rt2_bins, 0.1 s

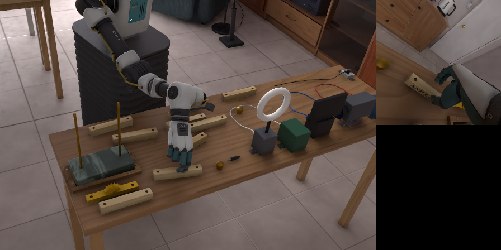R 716 -290 55, 2 -21 -98, 87 -48 12, 36, tips 15 22 125, 24 72 126, 6 72 125, -10 40 66, -22 39 60. Base. Camera 1363 -938 968, -54 56 -63, 67 74 8

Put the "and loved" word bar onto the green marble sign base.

0 128 128 123 128 128 128 161 128 128 128 128 128 128 128 128 128 128 128 128 128 128 128 128 128 128
